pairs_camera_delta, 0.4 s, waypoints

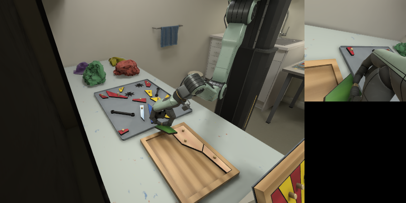R 43 114 771, -3 87 50, -94 -20 29, 1, tips 22 39 128, 26 64 131, 8 54 76, -13 52 67. Base. Camera 566, -2 -85 -53

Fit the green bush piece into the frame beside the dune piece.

position x=+24 y=+23 z=-11 rotation rx=+0.6 ry=+3.3 rz=+1.2 grip=-1 thumb thumb_x=+1 thumb_y=+9 thumb_z=-4 index index_x=+1 index_y=-9 index_z=-5 middle middle_x=+0 middle_y=+0 middle_z=+0 ring ring_x=+0 ring_y=+0 ring_z=+0 | base forward=+0 left=+0 turn_left=+0.0
